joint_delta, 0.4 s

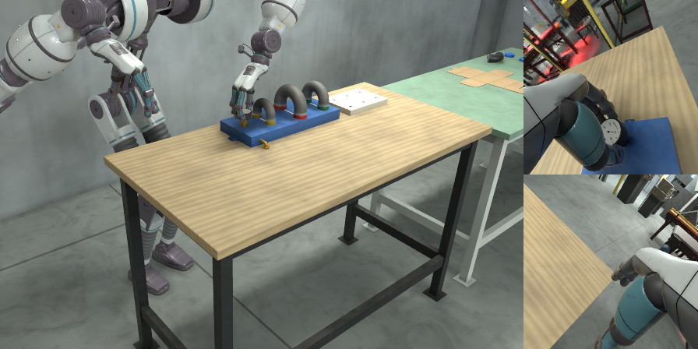R joints 1 62 53 132 74 -92 19, 461 -519 1129, 0 0 -100, 100 0 0, 119, tips 21 -14 152, 30 130 154, 6 130 155. L joints 146 28 -143 131 64 -8 30, 478 -14 946, 1 -1 -100, -11 99 -1, 43, tips 22 -26 153, 34 -88 155, 9 -89 155. Torso joints 472. Base. Camera 1452 -1443 1640, -47 74 -48, 84 54 2

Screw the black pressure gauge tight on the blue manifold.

R501503498501500501503500t500500500 L478519527480839478108485t501479495i498510497m500511496 B500500500
